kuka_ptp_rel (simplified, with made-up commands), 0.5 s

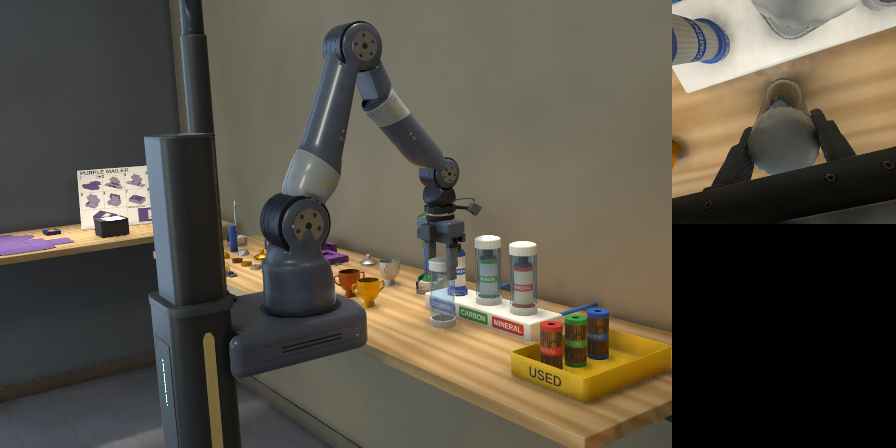R joints 2 29 108 0 42 -3, 416 -11 123, 0 1 -100, 2 -100 -1, 57. Torso joints 526. Base. Camera -582 -1233 503, 51 85 -16, 85 -52 -5

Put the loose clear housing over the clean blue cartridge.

PTP_REL {A1 0.05, A2 -3.13, A3 -0.96, A4 -0.06, A5 4.14, A6 -3.48}
GRIP(51.7)
